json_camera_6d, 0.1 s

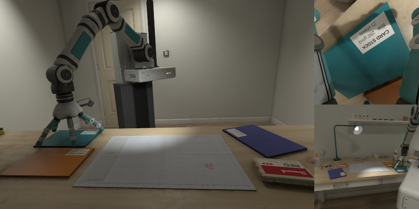R -349 131 667, 7 97 25, -10 26 -96, 158, tips 0 -117 127, 111 -36 130, 69 96 129, -69 96 129, -111 -36 130. Camera 285, -6 -97 -25
{"arm": {"position": [-0.349, 0.131, 0.667], "rotation": [0.993, -0.040, -0.110, -0.097, 0.258, -0.961], "gripper": 0.158, "thumb": [0.000, -0.117, 0.127], "index": [0.111, -0.036, 0.130], "middle": [0.069, 0.096, 0.129], "ring": [-0.069, 0.096, 0.129], "little": [-0.111, -0.036, 0.130]}}

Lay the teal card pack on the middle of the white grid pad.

{"arm": {"position": [-0.365, 0.133, 0.663], "rotation": [0.993, -0.034, -0.117, -0.105, 0.250, -0.963], "gripper": 0.158, "thumb": [0.000, -0.118, 0.127], "index": [0.112, -0.037, 0.128], "middle": [0.069, 0.096, 0.128], "ring": [-0.069, 0.096, 0.128], "little": [-0.112, -0.037, 0.128]}}
